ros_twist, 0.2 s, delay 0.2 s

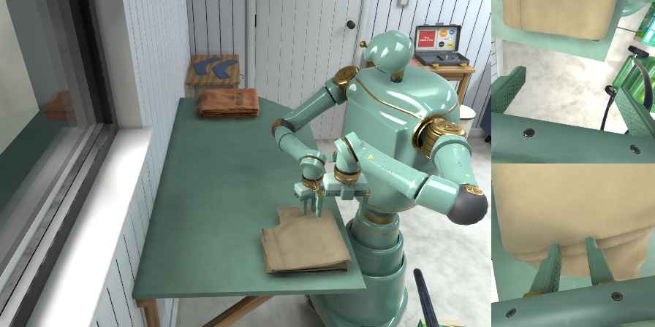R 338 2 77, -1 0 -100, 100 4 -1, 30. L 396 253 283, 1 0 -100, -94 34 -1, 110. Base. Camera 977 985 1039, -31 -78 -55, -93 37 0

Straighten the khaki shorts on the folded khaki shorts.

right_twist: {linear: {x: 0.036, y: 0.001, z: -0.032}, angular: {x: 0.02, y: 0.00, z: 0.04}}
right_gripper: {position: 0.030}
left_twist: {linear: {x: 0.000, y: 0.000, z: 0.000}, angular: {x: 0.00, y: 0.00, z: 0.00}}
left_gripper: {position: 0.110}
cmd_vel: {linear: {x: 0.000, y: 0.000}, angular: {z: 0.00}}
